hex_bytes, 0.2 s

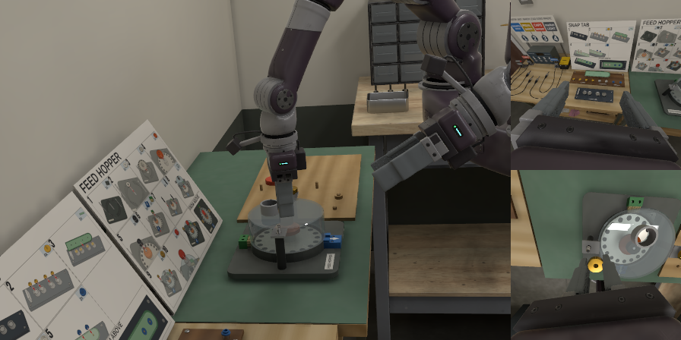R 7 535 1281, 0 100 1, -7 -1 100, 26. L 142 341 904, -87 50 -1, 12 23 97, 94. Base. Camera 678, -3 33 94, 100 10 0

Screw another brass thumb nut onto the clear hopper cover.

80E7D28338017FB7E7FFF800800800800800800000800800800
